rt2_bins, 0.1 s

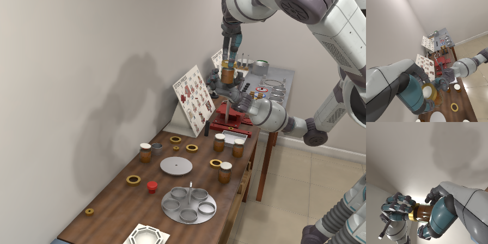R 553 -7 444, -30 64 71, 91 42 0, 75, tips 22 10 154, 33 105 154, 9 106 155. L 552 -1 504, -1 0 -100, -35 94 1, 49, tips 21 -22 153, 33 -91 155, 9 -92 154. Base. Camera 307 1305 862, 27 -86 -43, -94 -33 7

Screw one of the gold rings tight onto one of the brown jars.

0 128 128 128 128 128 128 95 128 128 128 128 128 128 128 128 128 128 128 128 127 128 148 183 128 128 128 128 128 128 128 128 128 128 128 128
